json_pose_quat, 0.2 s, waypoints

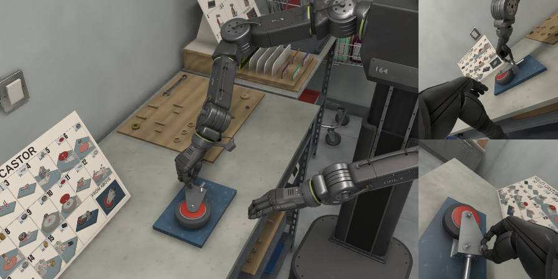R 556 -429 72, 0 0 -100, 93 -35 0, 0, tips 6 31 104, 20 45 105, 6 38 59, -8 34 53, -18 33 47. L 588 -168 117, 12 -27 -96, -41 87 -29, 81, tips 13 10 103, 18 -89 104, 3 -90 105, -11 -90 102, -24 -88 86. Base. Camera 1316 101 938, -68 -41 -61, -52 85 0
{"right": {"position": [0.556, -0.429, 0.072], "rotation": [0.001, 0.823, 0.568, 0.000], "gripper": 0.000, "thumb": [0.006, 0.031, 0.104], "index": [0.020, 0.045, 0.105], "middle": [0.006, 0.038, 0.059], "ring": [-0.008, 0.034, 0.053], "little": [-0.018, 0.033, 0.047]}, "left": {"position": [0.588, -0.168, 0.117], "rotation": [0.031, -0.215, 0.965, -0.144], "gripper": 0.081, "thumb": [0.013, 0.010, 0.103], "index": [0.018, -0.089, 0.104], "middle": [0.003, -0.090, 0.105], "ring": [-0.011, -0.090, 0.102], "little": [-0.024, -0.088, 0.086]}, "base": [0.000, 0.000, 0.000]}

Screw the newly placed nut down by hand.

{"right": {"position": [0.555, -0.429, 0.072], "rotation": [0.000, 0.825, 0.565, 0.001], "thumb": [0.018, 0.044, 0.099], "index": [0.016, 0.034, 0.099], "middle": [0.006, 0.038, 0.058], "little": [-0.018, 0.034, 0.046]}}
